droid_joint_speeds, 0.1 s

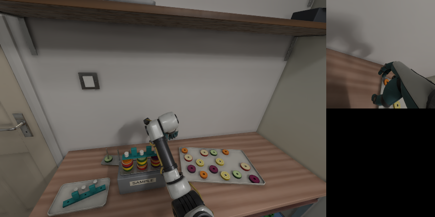R joints 41 13 94 -11 -102 33, 569 -374 140, 0 1 -100, 73 -68 -1, 57, tips 15 11 124, 24 83 125, 6 83 125, -10 40 66, -22 39 60. Torso joints 292. Base. Camera 111 -51 622, 76 -48 -44, -52 -86 4

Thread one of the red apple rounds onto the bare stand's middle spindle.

[-0.40, 0.51, 0.04, 0.35, 0.16, 0.49, 0.40, 0.000, 0.000, 0.000, 0.000, 0.000, 0.000, 0.000, 0.000, 0.000, 0.000, 0.000, 0.000, 0.000, 0.000, 0.000, 0.000, 0.000, 0.000, 0.00]
